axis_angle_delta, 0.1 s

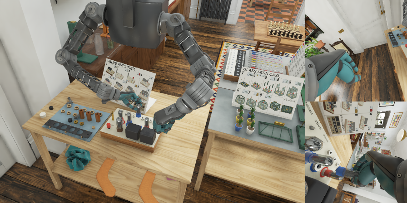R 290 118 1040, 18 81 -56, -98 21 0, 22, tips 14 29 124, 23 66 125, 6 66 125, -10 44 56. L 652 371 1289, 2 -5 -100, -49 87 -5, 4, tips 15 -33 124, 16 -61 125, 7 -43 74, -10 -40 66. Base. Camera 1247 519 1936, -74 -24 -63, -33 94 3

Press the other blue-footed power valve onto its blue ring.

right position: 0.0 -0.1 -4.1; rotation: -0.69 -0.56 -0.46 0.2; gripper: 0.7; thumb: 0.5 3.9 -1.9; index: -0.2 -2.1 -0.8; middle: 0.0 -2.0 -0.9; ring: 0.0 0.0 0.0
left position: 0.0 0.0 0.0; gripper: 0.5; thumb: 0.0 0.0 0.0; index: -0.1 0.1 0.0; middle: 0.0 0.0 0.0; ring: 0.0 0.0 0.0
base: 0.0 0.0 0.0
